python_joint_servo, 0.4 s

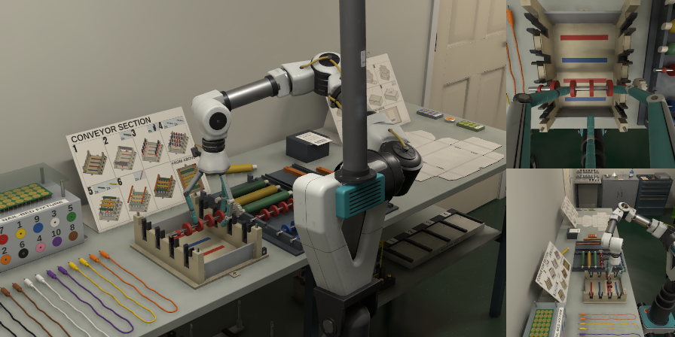R joints 119 24 -109 101 -71 78 12, 473 6 122, 0 0 -100, -52 -86 0, 80, tips 0 -51 199, 47 28 200, -30 17 198. Torso joints 278. Base. Camera -913 1143 1033, 68 -62 -39, -68 -74 1
arm.servo_j([2.080, 0.425, -1.907, 1.760, -1.233, 1.358, 0.206])
arm.gripper.move(0.080)
arm.move_thumb(0.000, -0.051, 0.199)
arm.move_index(0.047, 0.028, 0.200)
arm.move_middle(-0.030, 0.017, 0.198)
torso.move(0.278)
base.move(0.000, 0.000, 0.000)

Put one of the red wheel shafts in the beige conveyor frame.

arm.servo_j([2.037, 0.417, -1.931, 1.769, -1.282, 1.317, 0.225])
arm.gripper.move(0.065)
arm.move_thumb(0.000, -0.040, 0.199)
arm.move_index(0.034, 0.013, 0.198)
arm.move_middle(-0.029, 0.017, 0.198)
